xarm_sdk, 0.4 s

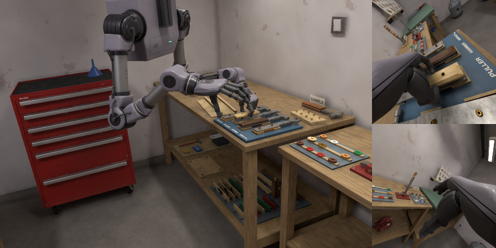R 494 -250 276, 53 18 -83, 82 13 56, 96, tips 15 -12 123, 26 105 124, 5 106 125, -16 106 122, -40 102 103. L 376 269 46, 0 0 -100, -86 52 0, 18, tips 16 -24 108, 23 -69 109, 5 -45 63, -12 -43 56, -28 -40 51. Base. Camera 844 -1170 606, -47 80 -36, 88 47 -8
right.set_servo_cartesian([493.5, -250.1, 276.1, 146.0, -4.4, 102.0])
right.set_gripper_position(850)
right.move_thumb(15.0, -12.1, 123.1)
right.move_index(25.9, 105.4, 124.4)
right.move_middle(5.0, 106.3, 125.3)
right.move_ring(-16.1, 106.2, 121.7)
right.move_little(-39.7, 102.0, 103.2)
left.set_servo_cartesian([375.9, 268.8, 45.7, -179.8, 0.0, -121.1])
left.set_gripper_position(157)
left.move_thumb(15.6, -23.9, 108.3)
left.move_index(22.9, -68.8, 109.4)
left.move_middle(5.0, -44.6, 62.7)
left.move_ring(-11.8, -42.6, 55.8)
left.move_little(-27.8, -40.2, 50.7)
base.move(0.0, 0.0, 0.0)

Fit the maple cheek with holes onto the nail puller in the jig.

right.set_servo_cartesian([493.6, -250.2, 276.1, 146.0, -4.5, 102.0])
left.set_servo_cartesian([376.5, 268.9, 31.5, -179.8, 0.0, -121.1])
left.set_gripper_position(24)
left.move_thumb(18.5, -40.8, 101.5)
left.move_index(21.9, -51.8, 101.6)
left.move_middle(5.0, -44.7, 62.7)
left.move_ring(-11.6, -42.7, 55.7)
left.move_little(-27.3, -39.5, 51.3)
base.move(-0.1, -0.1, 0.0)
